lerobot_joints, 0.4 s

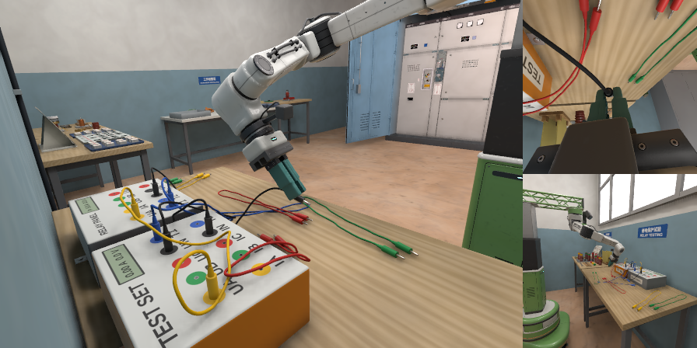R joints 84 78 -109 108 110 -75 86, 664 -161 129, -23 55 -80, -92 -39 -1, 11. Torso joints 575. Base. Camera 999 238 335, -52 -80 -31, -83 56 -6
{"j1.pos": 83.9, "j2.pos": 78.0, "j3.pos": -109.1, "j4.pos": 108.3, "j5.pos": 109.9, "j6.pos": -75.4, "j7.pos": 85.9, "grip.pos": 12, "t1.pos": 574.8, "forward.pos": 0.0, "left.pos": 0.0, "turn_left.pos": 0.0}

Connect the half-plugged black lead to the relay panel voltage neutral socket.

{"j1.pos": 84.3, "j2.pos": 89.2, "j3.pos": -107.6, "j4.pos": 110.6, "j5.pos": 98.2, "j6.pos": -77.6, "j7.pos": 73.3, "grip.pos": 0, "t1.pos": 571.5, "forward.pos": -0.1, "left.pos": 0.0, "turn_left.pos": 0.0}
